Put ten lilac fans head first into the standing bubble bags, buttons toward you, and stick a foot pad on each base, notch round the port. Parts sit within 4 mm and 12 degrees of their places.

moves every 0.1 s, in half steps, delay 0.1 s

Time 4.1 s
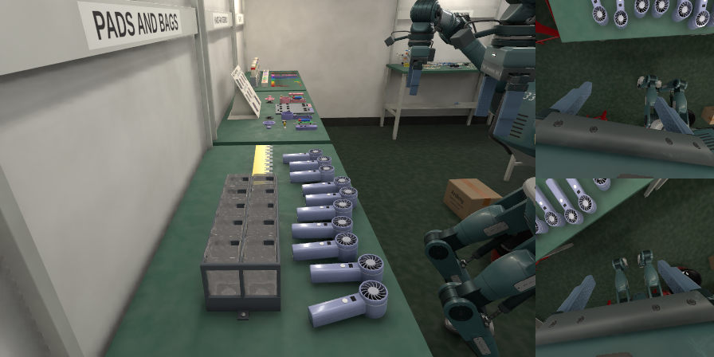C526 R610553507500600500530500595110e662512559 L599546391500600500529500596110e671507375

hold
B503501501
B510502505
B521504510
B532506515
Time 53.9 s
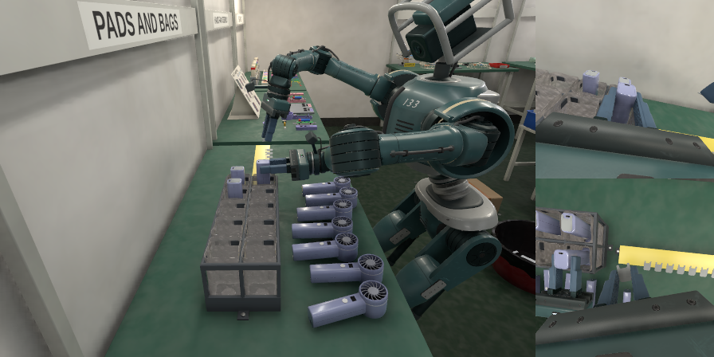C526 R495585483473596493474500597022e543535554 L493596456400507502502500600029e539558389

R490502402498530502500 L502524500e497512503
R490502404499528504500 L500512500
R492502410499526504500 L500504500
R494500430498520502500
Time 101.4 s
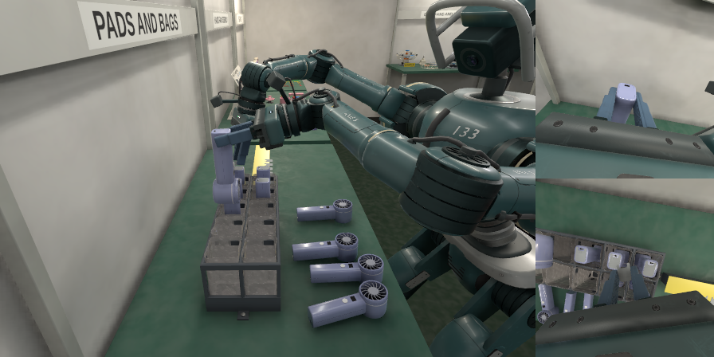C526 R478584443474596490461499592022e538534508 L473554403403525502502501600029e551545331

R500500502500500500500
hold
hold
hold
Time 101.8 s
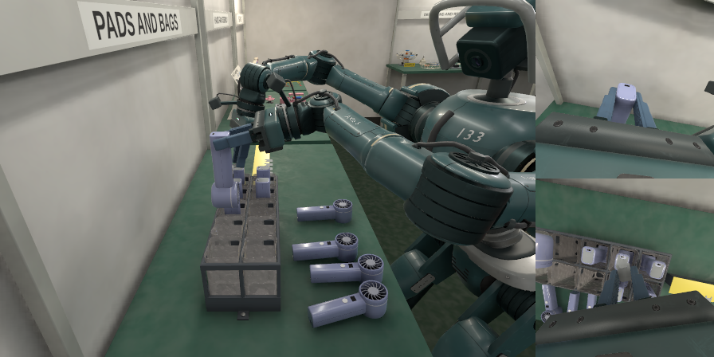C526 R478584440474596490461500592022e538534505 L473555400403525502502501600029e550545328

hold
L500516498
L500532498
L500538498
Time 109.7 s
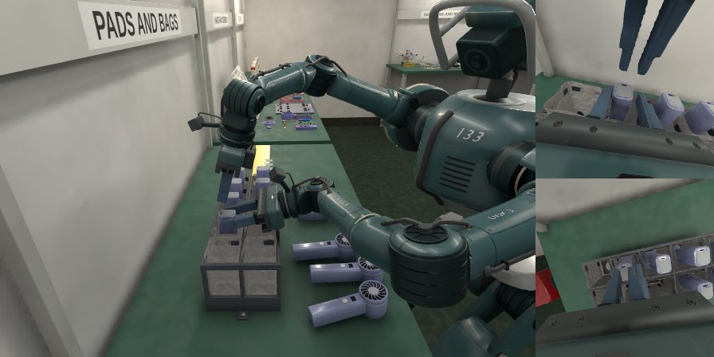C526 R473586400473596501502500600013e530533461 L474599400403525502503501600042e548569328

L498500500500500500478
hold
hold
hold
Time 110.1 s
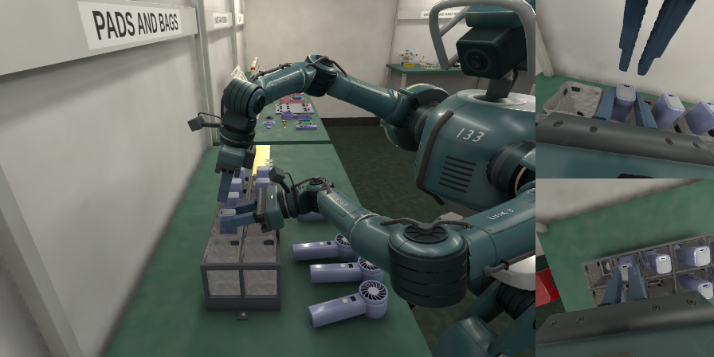C526 R473586400473596501502500600013e530533461 L474599400403525502502501600030e548569328

hold
L498502500
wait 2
R500500500
hold
L500502500500500500510
hold
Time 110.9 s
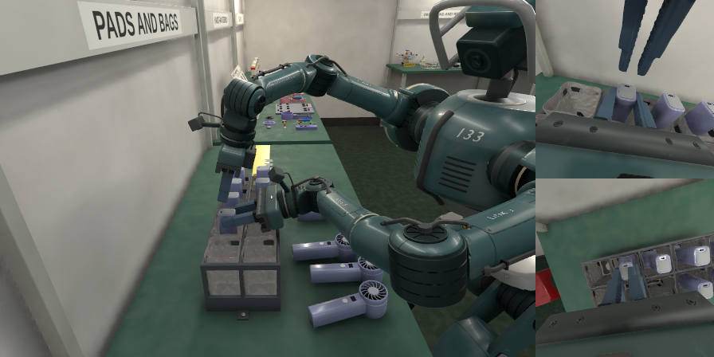C526 R473586400473596501502500600013e530533461 L473599400403525502502501600029e548569328

hold
L500498500
hold
L500498500500500500492
hold
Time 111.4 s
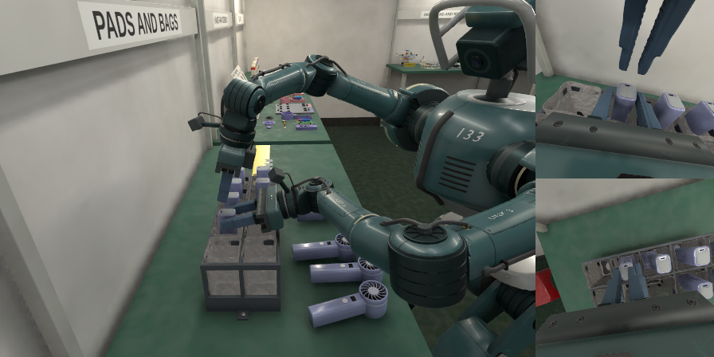C526 R473585400473596501502500600013e530533462 L473600400403525502502501600039e548569328

hold
hold
L500500500500500500511
hold
hold
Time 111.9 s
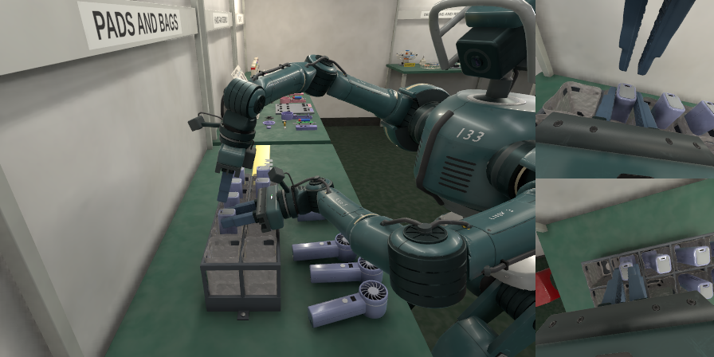C526 R473585400473596501502500600013e530533462 L473599400403525502502501600034e548569328

hold
hold
hold
R503500522500500500515 L520494499
R506500546 L541486499500500500510
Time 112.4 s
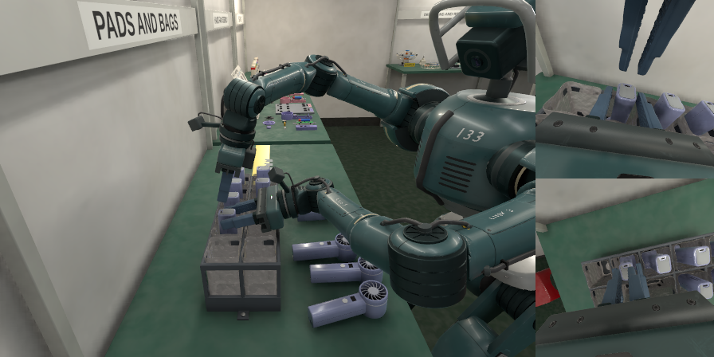C526 R473586400473596501501500600014e530533462 L474599400403525502502501600042e548569328

R511498573500500502500 L557482499499500496500e505482487
R515498591 L565484497500500490500
R517500601500500502500e517486603 L573490496499500480500
R517500603e523490601 L577496495499500469500
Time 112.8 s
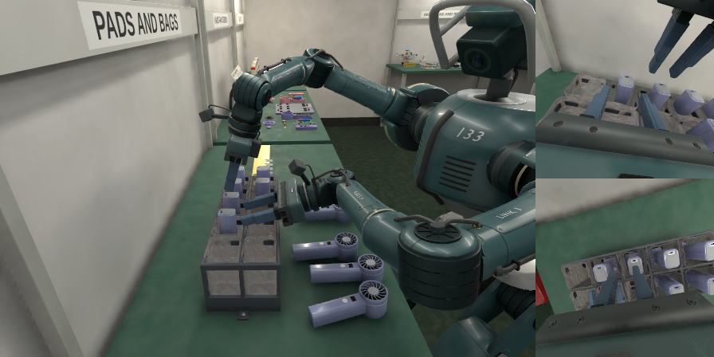C526 R476585417471596501501500600028e530531477 L487596400405530502503501600052e549567325

R517500603500500502500e527496599 L579498494500500463500
R517500603e532502595 L577498495499500461500
R517500601500500502500e537506590 L568504493499498461500
R515500601e541510587 L558510493499498461500
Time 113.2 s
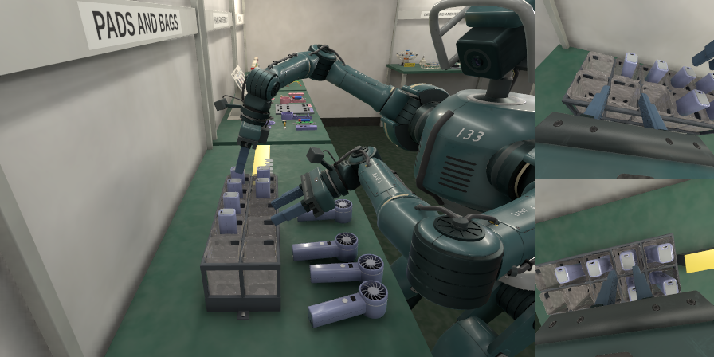C526 R480586438470595500501500600028e536530498 L503596398416554502503501600052e551562322

R515498601500500502500 L542518494500500463500
R517500603 L530524495500500463500
R517502603500502502500 L521526495499500461500
R517504601 L519526494500500463500
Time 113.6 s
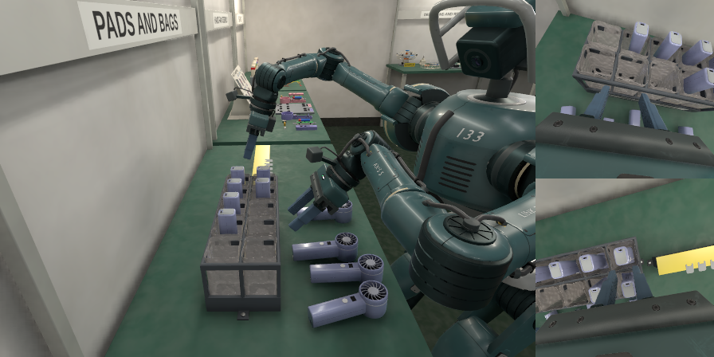C526 R484585460468595500501500600028e546534517 L511600397434575501503501600052e551561321

R515508601e556530565 L519526494500500463500
R517514599502500502500e557534559 L517526494500500463500
R516524597e558542556 L517526494500500463500
R518536594500500500500e557548551 L519524494500500463500
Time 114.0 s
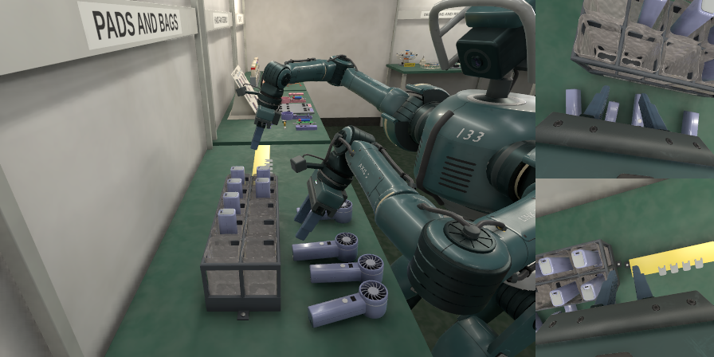C526 R488588482467594501502500600028e558541531 L515605395456590501503501600052e551563321

R517544591500500500500 L519522494500500463500
R516546589 L519522496500500465500
R516550589 L519524496500500463500
R516550589 L519522494498502464500
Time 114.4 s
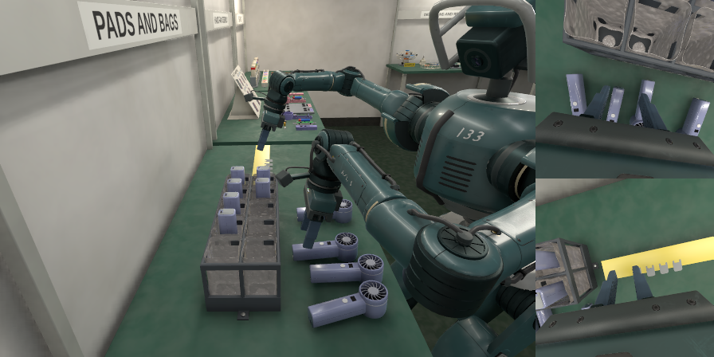C526 R491597502467594501501500600028e570552541 L519610394482598500503500600052e551565322

R516552589500500502500 L519522494498502464500e494508512
R516550589 L521522493500500463500
R516548587 L519520494500498465500
R514546581 L517518494501500467500
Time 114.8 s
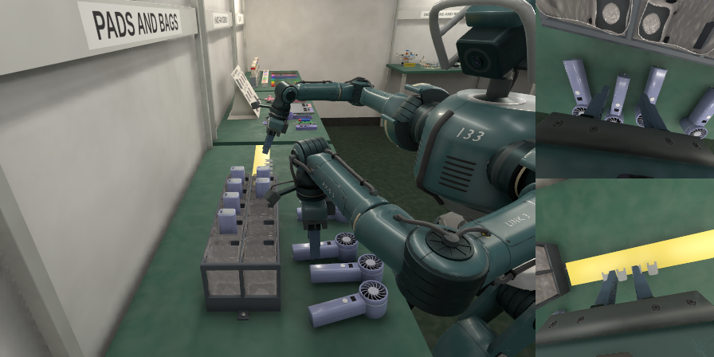C526 R495608521466594501501500600028e582562546 L524615392510600499504500600052e550568324

R513536565 L515514494500500473500e496506509
R508526545 L510510498500500482500e496498509
R505512521e511512502 L504504499500500490500e497494507
R501504506 L502502500
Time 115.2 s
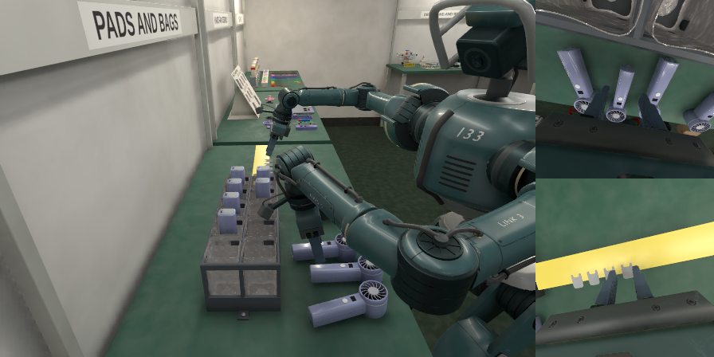C526 R498615533466594501501500600028e590567547 L526617392527596499504500600052e549570326

hold
hold
R502512502 L500524498
R502524502 L500548498498500500500
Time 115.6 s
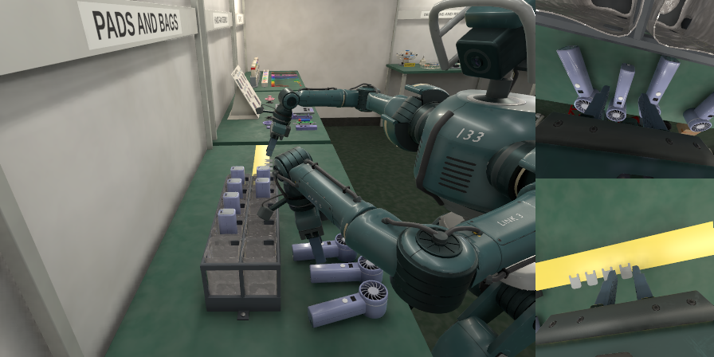C526 R498616533466594501501499600028e590569547 L526619391528596499503500600052e549570327

R502526502 L500566500
R500520500 L500566502
R500518500 L500558500
R500514500 L500540500500500502500
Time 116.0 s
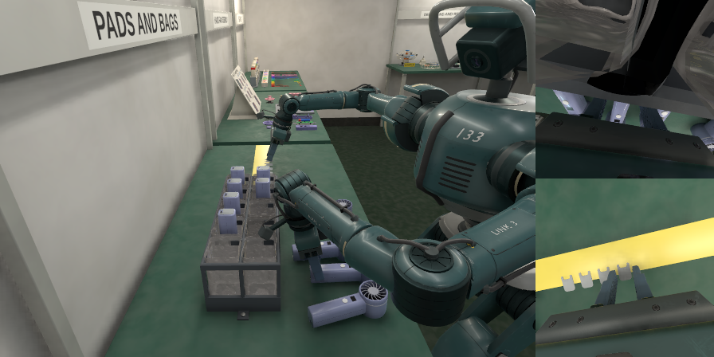C526 R498621533466594501501500600028e590569547 L527631391528596498504501600052e549576327

R500508500 L500520500
hold
hold
R500500500500500500488 L500498500500500500468
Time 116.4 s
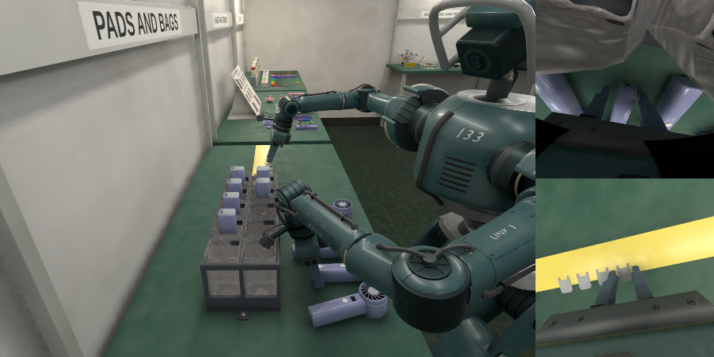C526 R498622533466594501501499600028e590569547 L527635391527596498504501600052e550578327

hold
hold
hold
hold
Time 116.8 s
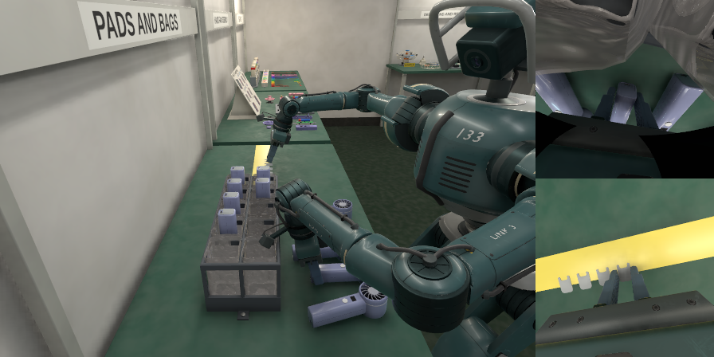C526 R498623533466594501501500600022e590569547 L527635391527596498504501600030e550578327

hold
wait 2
R502482500 L500482500500500508500
R503464493 L500462500500500516500
R497454470500496500500 L502438500501500524500
